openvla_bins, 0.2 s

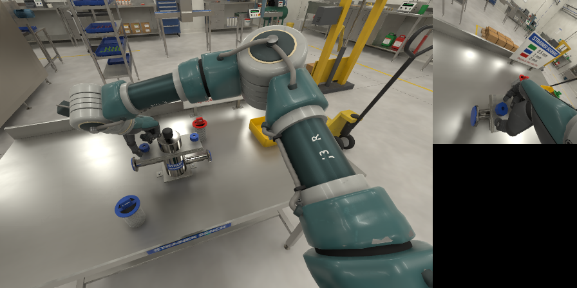R -218 6 539, 0 73 68, 25 -66 71, 26, tips 15 19 124, 15 76 126, 6 43 74, -10 40 66, -21 40 60. Base. Camera 515, 0 -74 -68

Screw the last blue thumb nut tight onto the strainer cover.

128 128 128 128 119 120 66 128 129 128 128 127 128 128 128 128 128 128 128 128 128 128 128 128 128
